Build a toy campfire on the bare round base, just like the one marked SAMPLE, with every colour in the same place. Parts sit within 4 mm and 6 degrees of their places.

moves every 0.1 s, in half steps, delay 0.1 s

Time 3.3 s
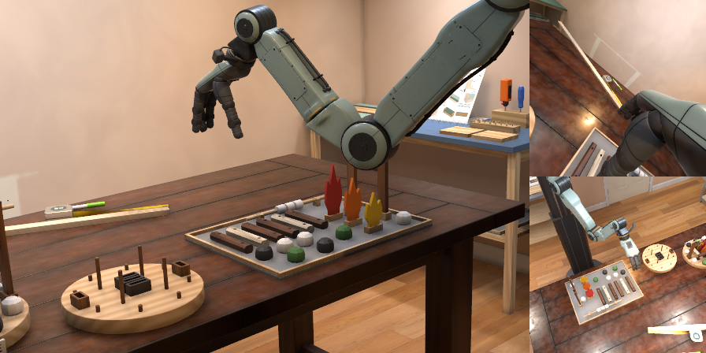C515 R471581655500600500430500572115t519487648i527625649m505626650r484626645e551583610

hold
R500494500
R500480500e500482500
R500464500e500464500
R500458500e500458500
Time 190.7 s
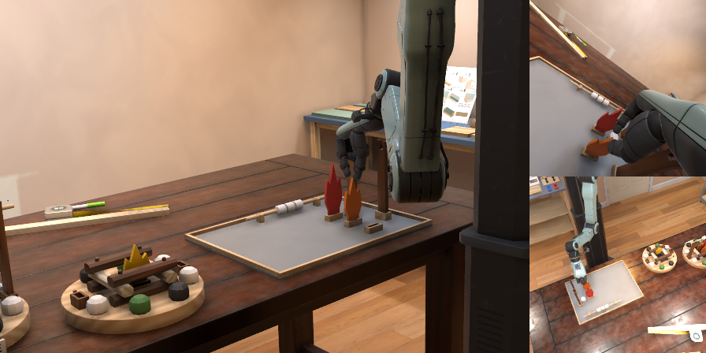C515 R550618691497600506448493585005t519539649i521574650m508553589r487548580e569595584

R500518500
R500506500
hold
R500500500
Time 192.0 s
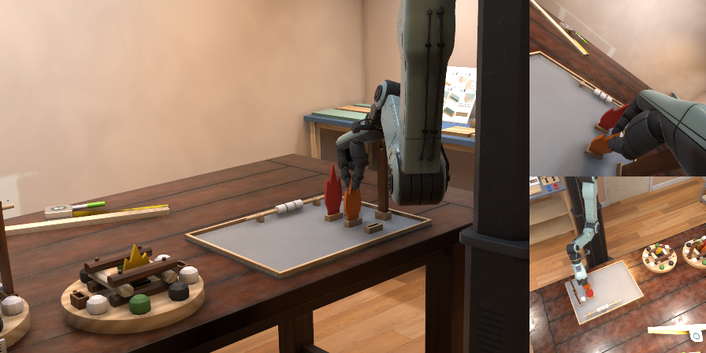C515 R549625691497600506448493585000t519544649i522567650m508553589r487548579e569596582

R500492500t502517494m500500496r500500496
R500482500m500500496r500500497
R500472500m500500496r500500497
R498466498m500500496r500501497
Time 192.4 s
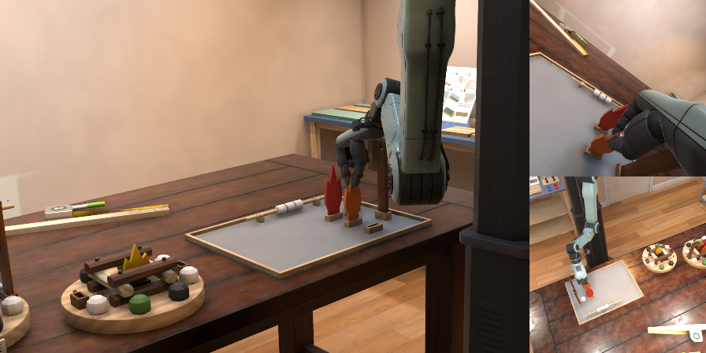C515 R549623691497600506448493585000t519545648i522566650m508553584r487548574e569596582

R481454485
R462444469m500500497r500501497
R441454452m500500497r500501497
R426472439
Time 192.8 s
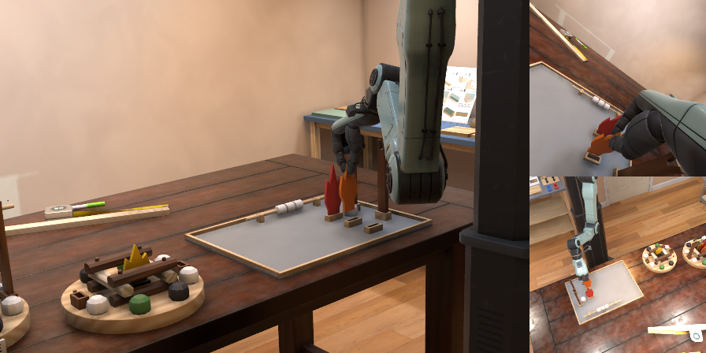C515 R545613687497600507448493585000t519545648i522566650m508553579r487550571e568595583

R421484433m500501497r500501498
R421490435
R421492435
R421492435
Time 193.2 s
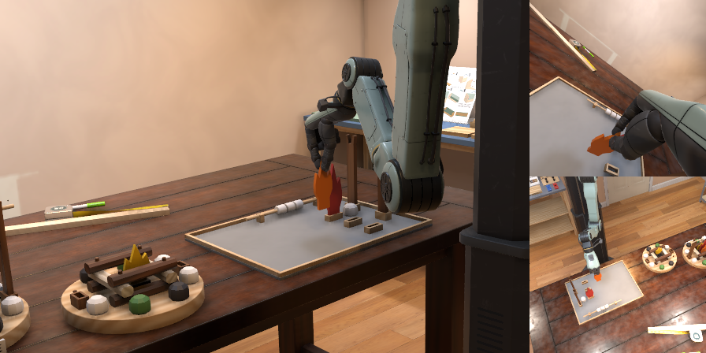C515 R528608673498600507448493585000t519545648i522566650m508554576r487551568e565597574

R421492435
R419492433
R419492435
R421492435
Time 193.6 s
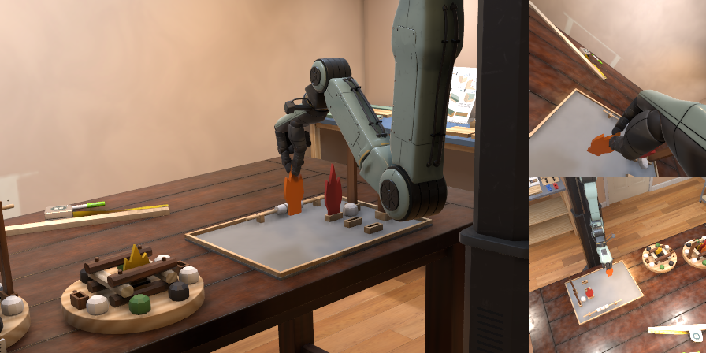C515 R510606659498600507448493585000t519545648i522566650m508554575r487551568e564598568

R421492435
R421492435
R421490435
R421492435
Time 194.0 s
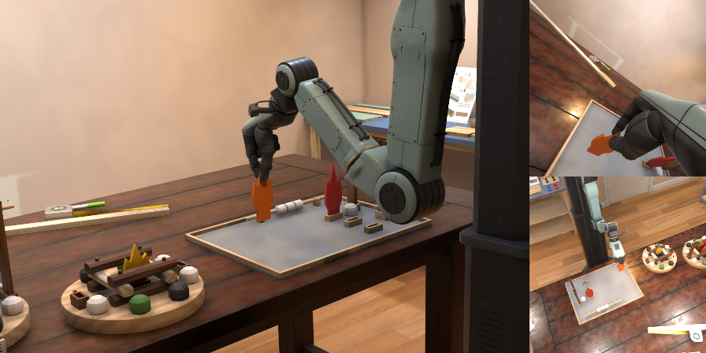C515 R492605644498600507448493585000t519545648i522566650m508554575r487551568e562598566

R421492435
R419490435
R421492435
R421492435
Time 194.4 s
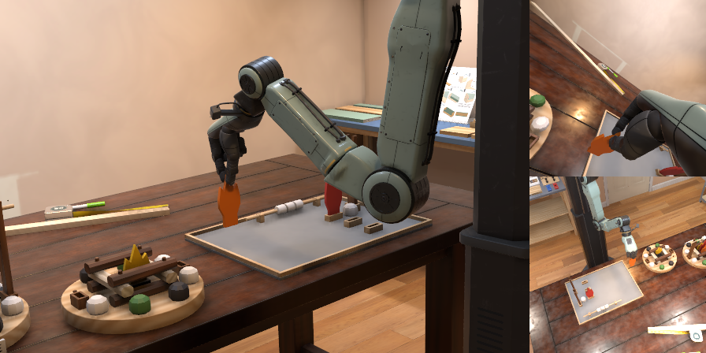C515 R474603630498600507448493585000t519545648i522566650m508554575r487551568e555597567

R421492435498498500500
R421490433
R421490433
R421492435
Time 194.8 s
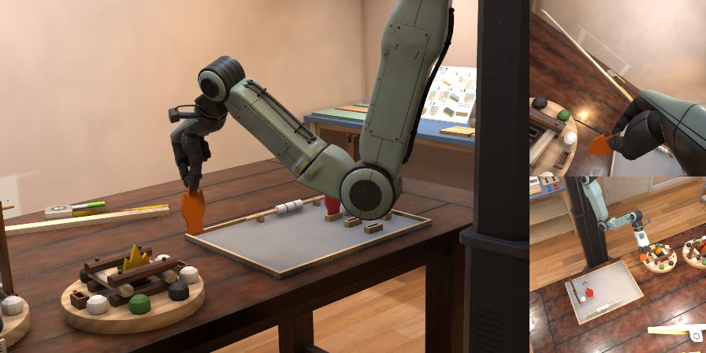C515 R456601616498600506447493585000t519545648i522566650m508554575r487551568e544595567

R421492435
R421494435
R422502437
R428514441500498502500
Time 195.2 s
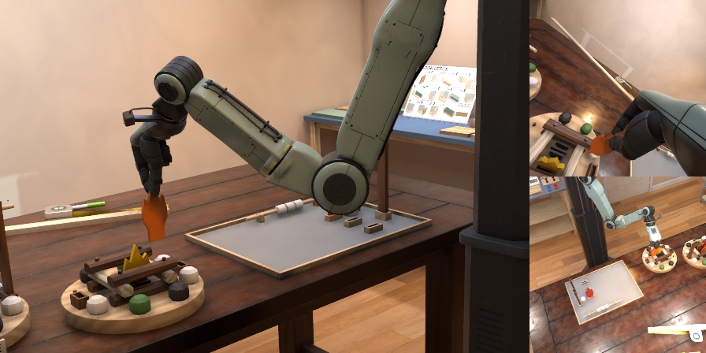C515 R438599601498600506447494585000t519545648i522566650m508554575r487551568e530591565

R449528457
R472534476
R491522491
R500506500
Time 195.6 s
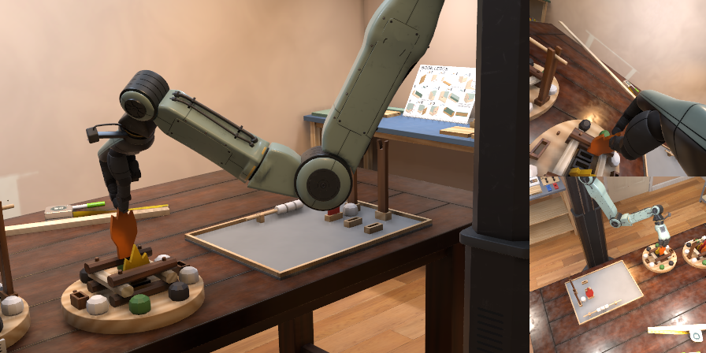C515 R426605591498600507447493585000t519545648i522566650m508554575r487551568e524588561

hold
hold
Rt503517494r499499503
hold
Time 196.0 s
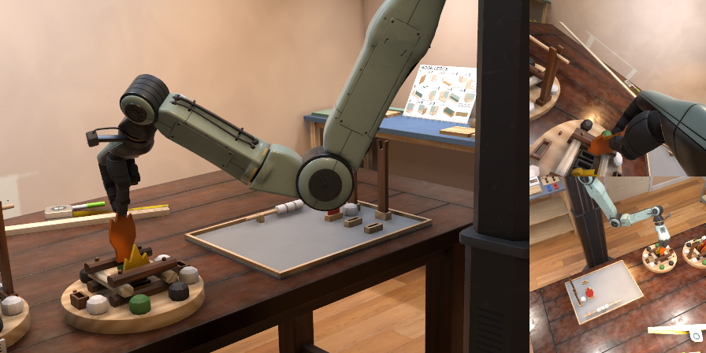C515 R426606591497600506447493584000t519545648i522566650m508554575r487551568e524588561

Rr500499503
Rr500499502
hold
Rr500498501
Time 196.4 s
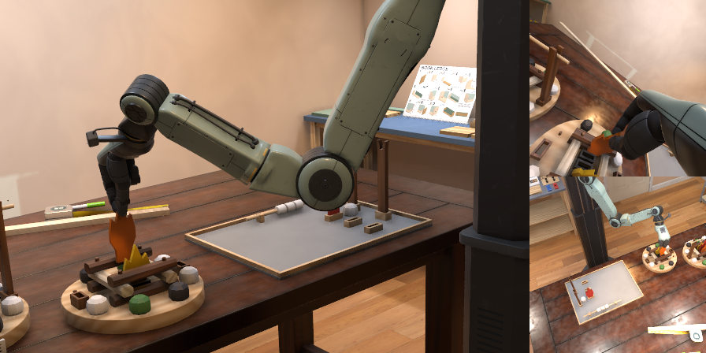C515 R426606591497600506447493584000t519545648i522566650m508554575r486549572e524588561

Rr500498501
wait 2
R500518500500502500500
R500534500
R502536498500502500500
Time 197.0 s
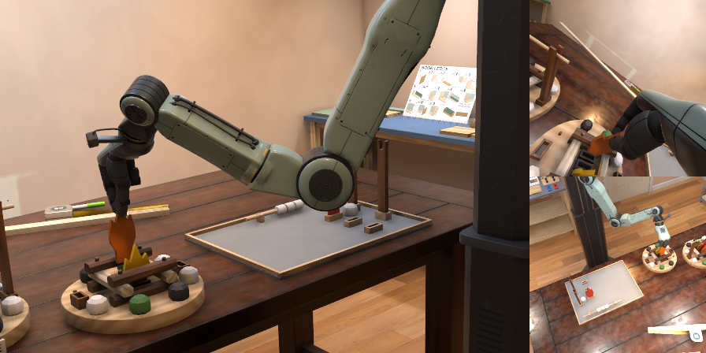C515 R426607591497600506447493585000t519545648i522566650m508554575r486547573e525588561

R502530498
R500522500
R500514500
R500508500
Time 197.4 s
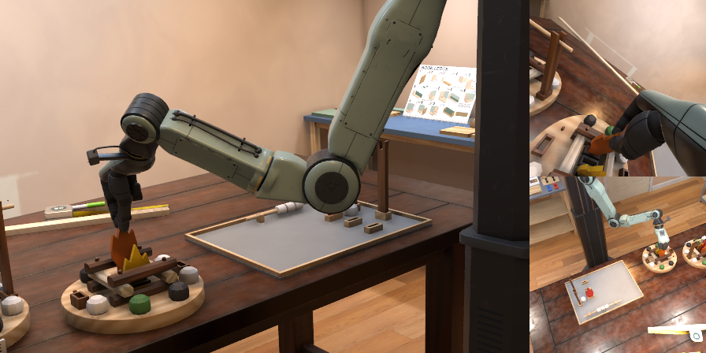C515 R426614591498600506448493585000t519545648i522566650m508554575r486547573e527589561

hold
hold
hold
R500510500
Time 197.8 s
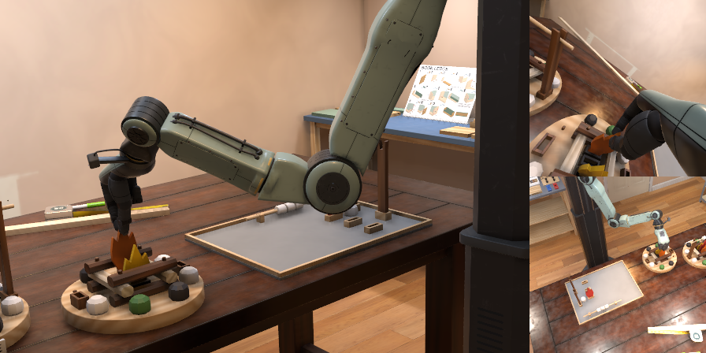C515 R426615591497600506448493585000t519545648i522566650m508554575r486547573e527590561

R500520500
R502520500
R500514500
R500508500
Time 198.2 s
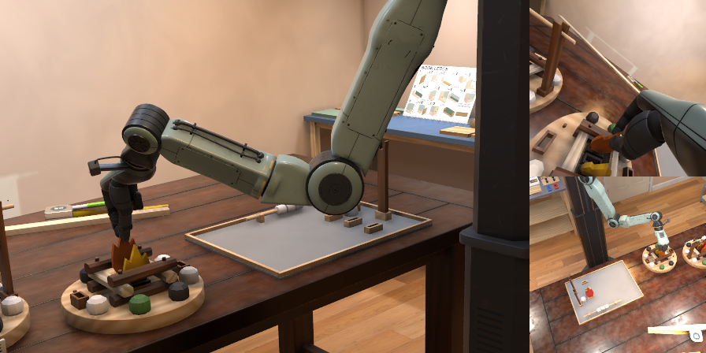C515 R426619591497600506448493585000t519545648i522566650m508554575r486547573e528590561

hold
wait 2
Rt501509497i501492497r500499501
Rt500499500i500499500r500500499
Ri500501500r500501500
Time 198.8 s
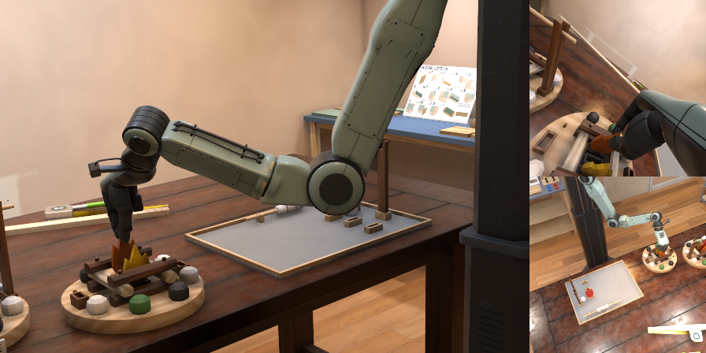C515 R426619591497600506448493585000t519545648i522567650m508554575r486547573e529590561

Rr500501500
Rt501500500i500501500
Rt500499500
Rt500497500i499503500
Rt500496499i499503499
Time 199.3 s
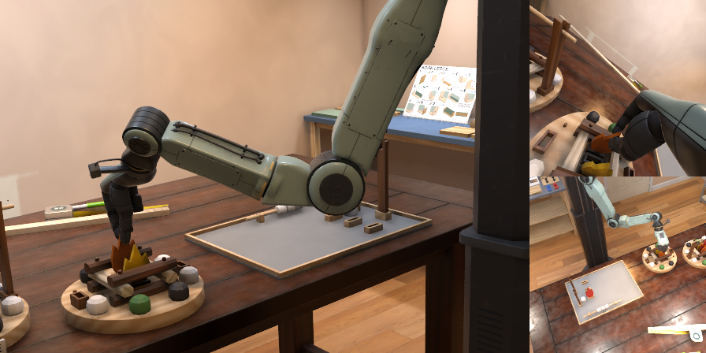C515 R426619591497600506448493585000t519543648i522569650m508554575r486548573e529590561

Rt500498500m500500501
Ri499502500m500499506r500500503
R500494500t500499501m500499505r501500505
R500482500i500501501m500499508r501501505
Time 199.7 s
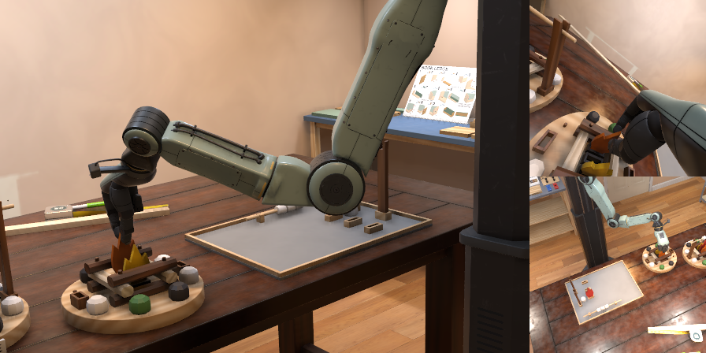C515 R426619591497600506448493585004t519540648i521572649m508554577r486548574e529590561

R500470500m500501505
R500460500m499501505r500501502
R513458515m499500503r500500501
R537462540m500500502
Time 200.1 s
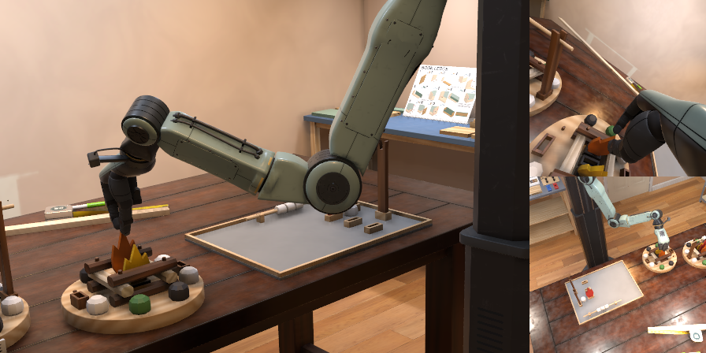C515 R426613591497600506448493585005t519539649i521573650m508554585r487549579e527589561

R558474560m500500502
R571488571m500500502
R575496577
R573498577m500499501
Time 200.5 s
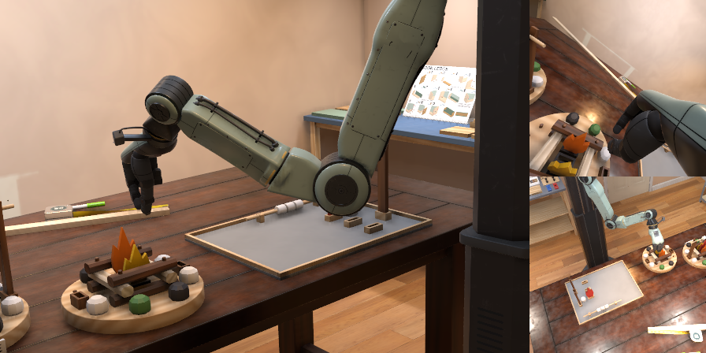C515 R437607603497600506448493585005t519539649i521573650m508553588r487548579e534592565

R573498577m500499501
R573498577
R575498577
R575498577
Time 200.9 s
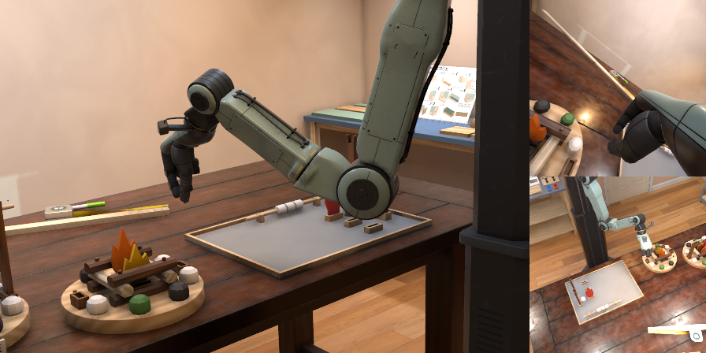C515 R454607620497600506448493585005t519539649i521573650m508552590r487548579e545595568

R576498579
R576498579
R575498577
R573498575
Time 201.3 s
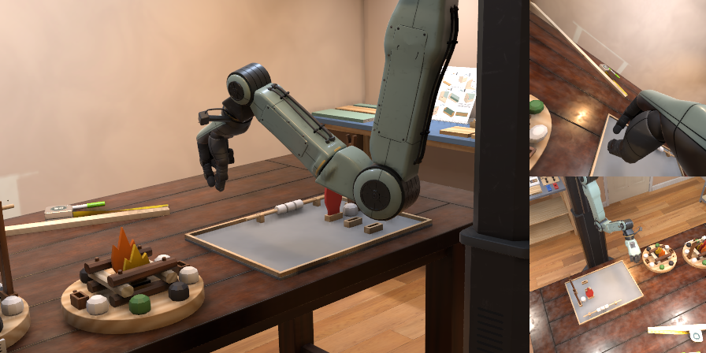C515 R472606637497600506448493585005t519539649i521573650m508552590r487548579e554597570

R573498577
R575498577
R575498577
R575498577
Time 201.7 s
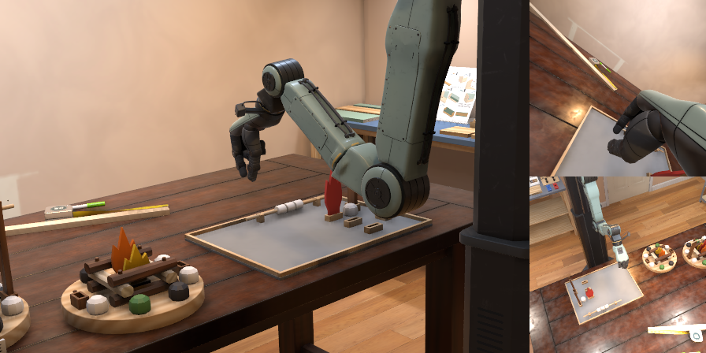C515 R489606654497600506448493585005t519539649i521573650m508552590r487548579e557597572

R573498577
R573498577
R575498577
R575498577
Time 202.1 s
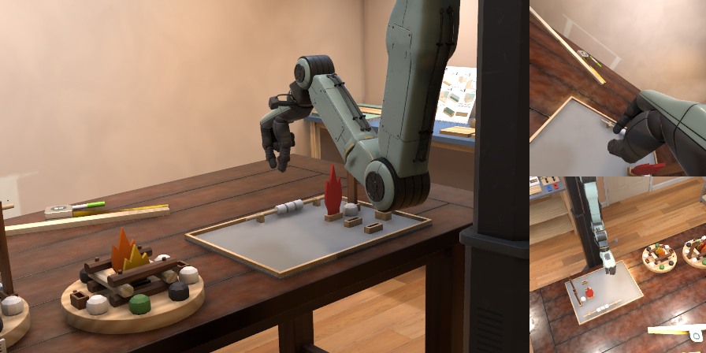C515 R506606671497600506448493585005t519539649i521573650m508552590r487548579e559596579

R575498577500500500500
R575498577
R575498577
R573500577
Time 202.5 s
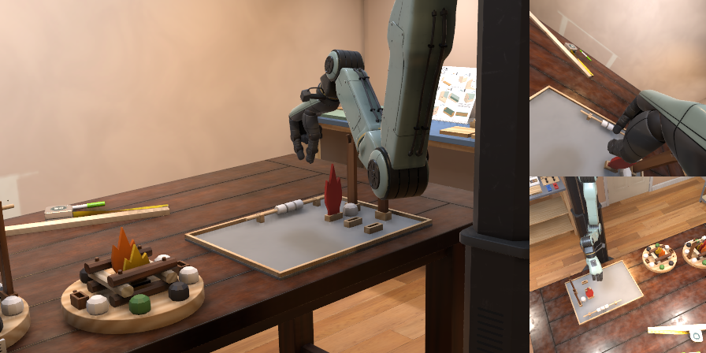C515 R521605686496600506448493585005t519539649i521573650m508552590r487548579e562593590

R563508566
R545518547
R526518526
R511510507
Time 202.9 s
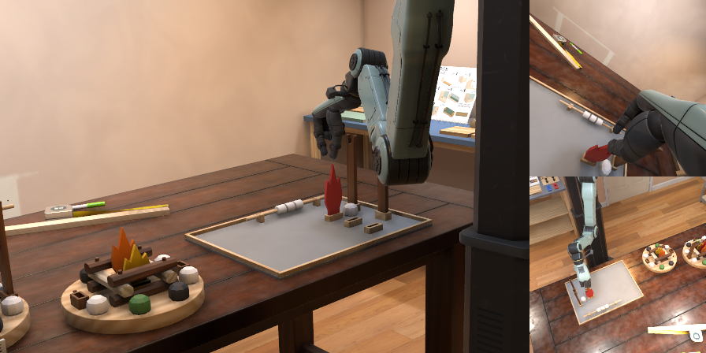C515 R537607703496600505448494585005t519539649i521573650m508552590r487548579e565590600

R502502500
hold
hold
hold
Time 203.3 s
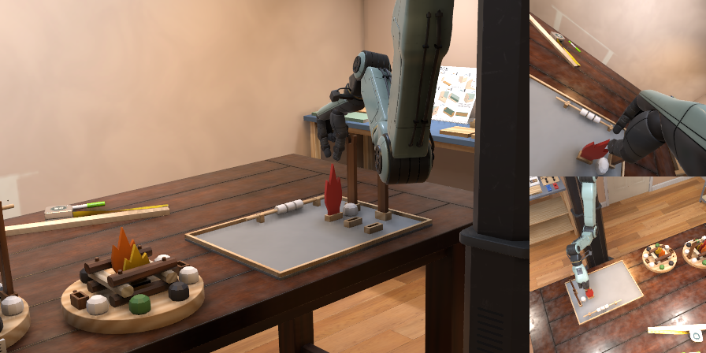C515 R538608704497600506448493585005t519539649i521573650m508552590r487548579e566590600

R498524500
R498546500
R500546498
R500534500
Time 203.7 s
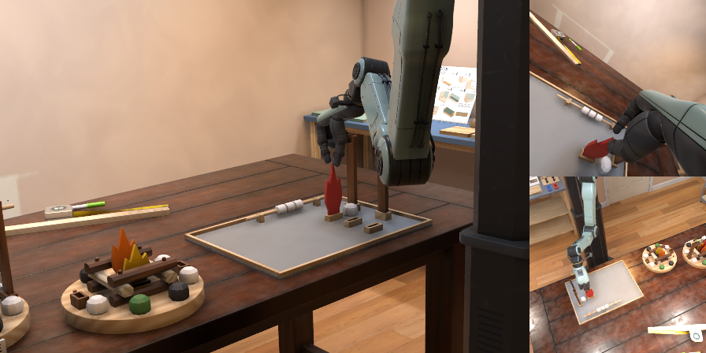C515 R538612704497600506448494585005t519539649i521573650m508552590r487548579e566591598

R500520500
hold
hold
hold
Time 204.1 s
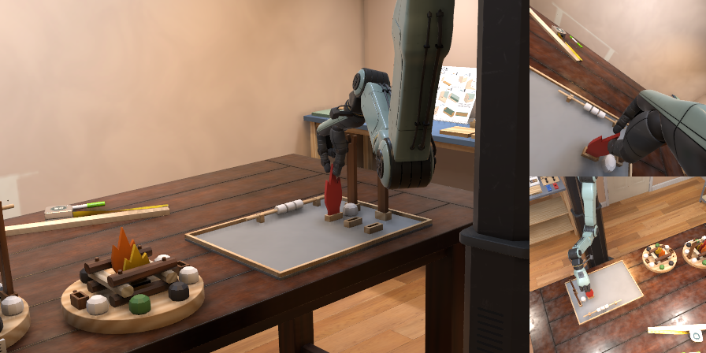C515 R538618704497600506448493585005t519539649i521573650m508552590r487548579e566591596

Rt500504500i500496500
Rt500505500i500494500
Rt500505500i500494500
Rt500505500i501493500
Rt501503499i501495499
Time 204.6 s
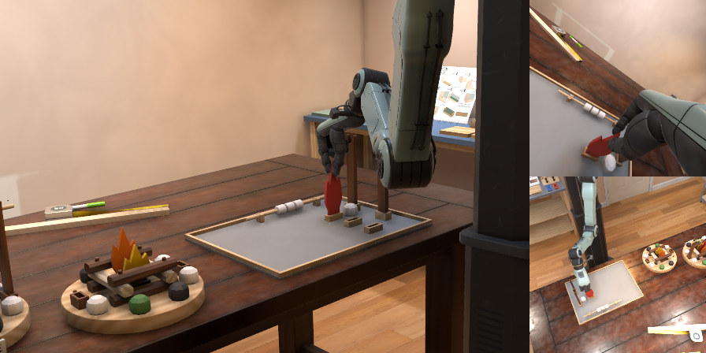C515 R538618704497600506448493585000t519543649i522568651m508552590r487548579e566591596

Rt501509497i502490496m500500497r500500498
Rt502516494i503484493m500499496r500500496
Rt502519493i503484492m500500496
R500496500t502519494i503482493m500500496r500500496
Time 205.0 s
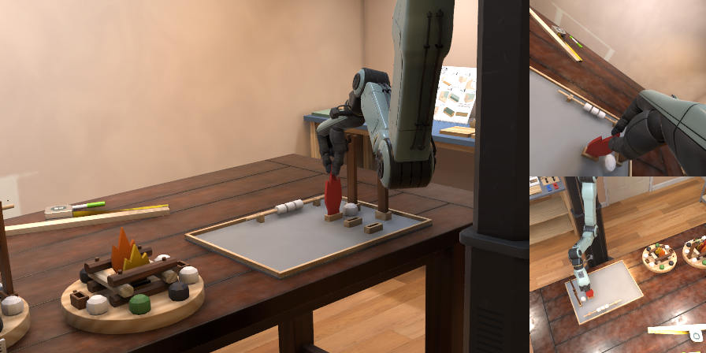C515 R538618704497600506448493585000t519544649i522566651m508552587r487548577e566591596

R500486500i503481493m500500496r500500497
R500476500m500500496r500500497
R500470500t503516494i503480492m500500496r500501497
R491466485
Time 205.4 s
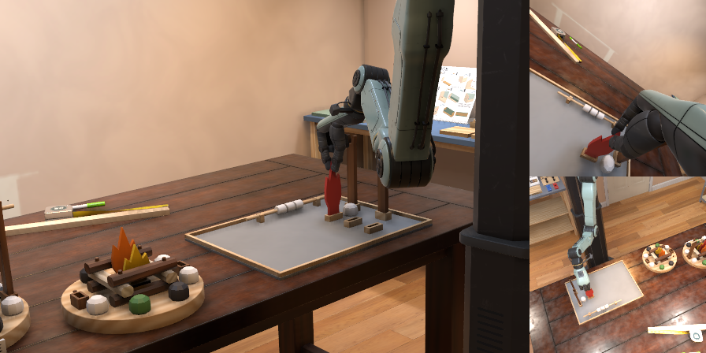C515 R538616704497600506448493585000t519546648i523567651m508552582r487549573e566591597

R473464460m500500496r500501497
R459468435
R448480419t502517494m500501498r500501498
R444490414
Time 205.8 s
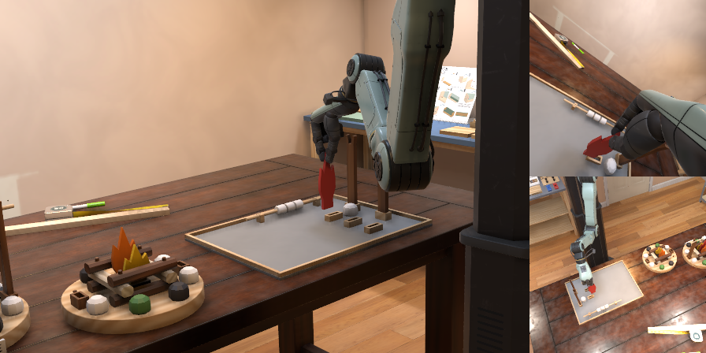C515 R533608696497600506448493585000t519545648i523566651m508552577r487550569e564592593

R444492414t503517494m500502499r499502499
R446492413
R446494413
R444494414
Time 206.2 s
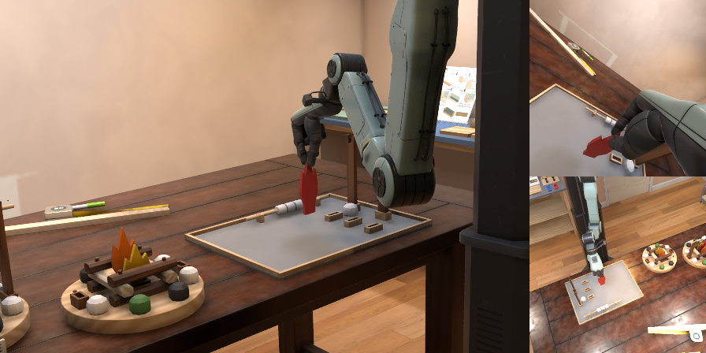C515 R520606677497600507448493585000t519546648i523566651m508554576r486552568e563596580

R444492414
R444492414
R444492416
R442492418
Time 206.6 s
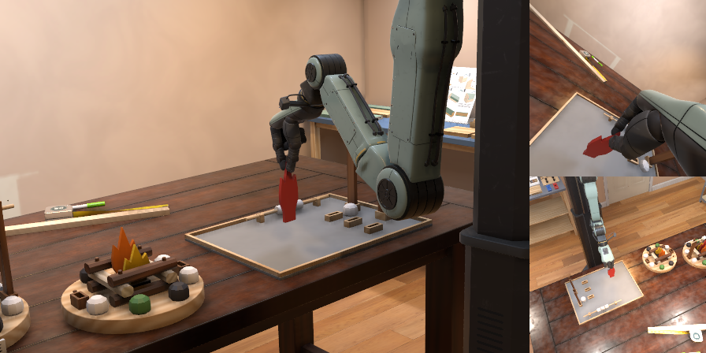C515 R508604658497600507448493585000t520546648i523566651m508554576r486552568e563598568

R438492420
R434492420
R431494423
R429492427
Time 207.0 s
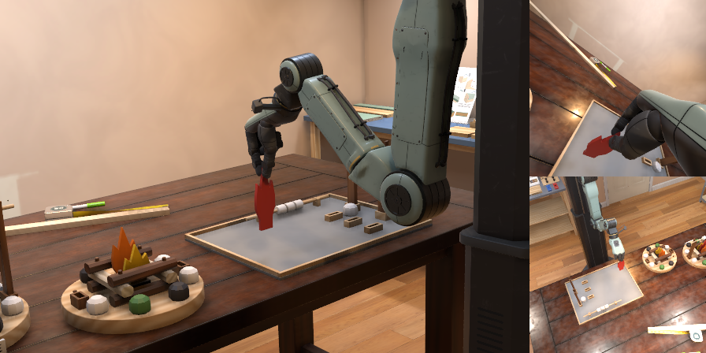C515 R494602639497600507448493585000t520546648i523566651m508554576r486552568e564598564

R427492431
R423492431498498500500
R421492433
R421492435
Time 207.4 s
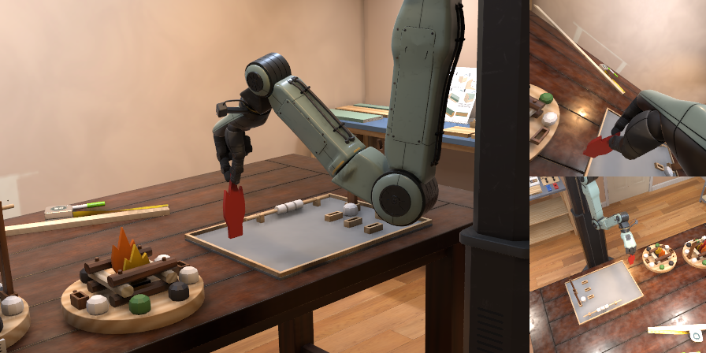C515 R477601624497600507448493585000t520546648i523566651m508554576r486552568e559598565

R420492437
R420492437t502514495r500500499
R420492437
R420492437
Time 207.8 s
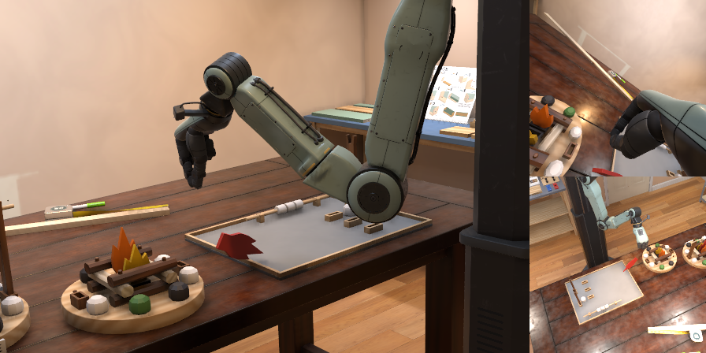C515 R459599609497600506448493585000t519549647i524561649m508554576r486552568e546596565

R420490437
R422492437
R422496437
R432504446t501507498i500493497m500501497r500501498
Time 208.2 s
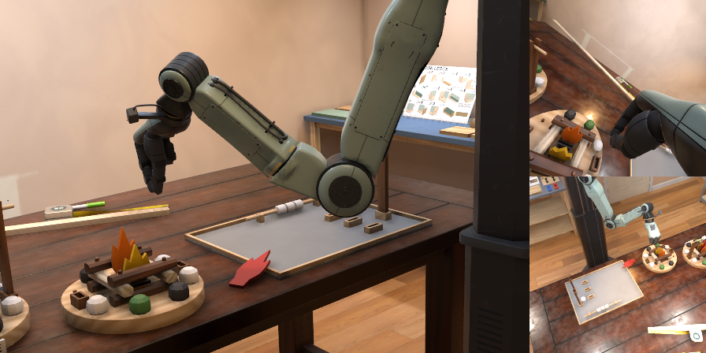C515 R441597596498600506448493585000t519549647i524561649m508554576r486552567e532591563

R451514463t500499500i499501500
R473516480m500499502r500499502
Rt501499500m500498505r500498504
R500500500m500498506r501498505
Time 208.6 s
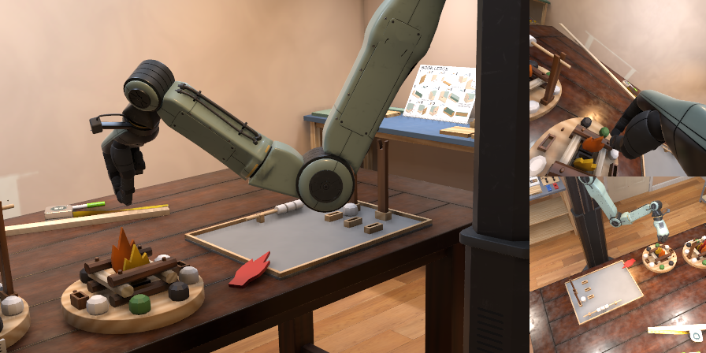C515 R429599587498600506448494585000t519547648i523563649m508555574r486552566e524588560

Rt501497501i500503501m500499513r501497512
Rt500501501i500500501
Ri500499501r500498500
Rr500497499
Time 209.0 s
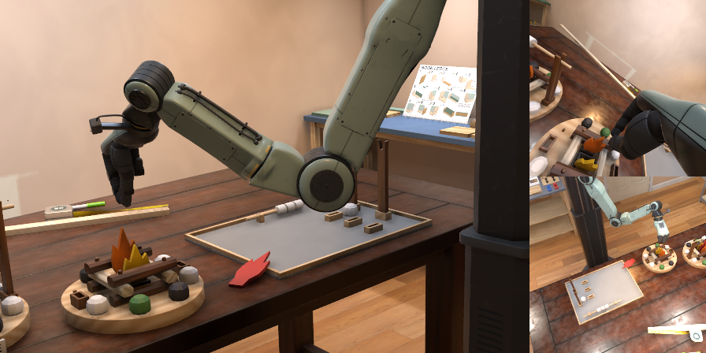C515 R429599587497600506447494585000t519545648i523565650m508552588r487548578e524588560

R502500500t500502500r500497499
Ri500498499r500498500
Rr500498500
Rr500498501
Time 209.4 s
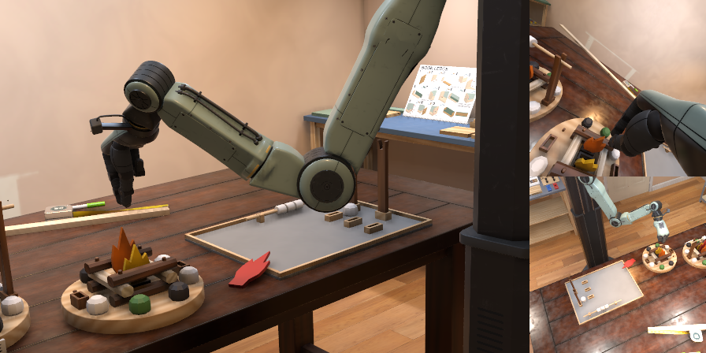C515 R429599587497600506447494585000t519547649i522564651m508553589r487545576e524588560

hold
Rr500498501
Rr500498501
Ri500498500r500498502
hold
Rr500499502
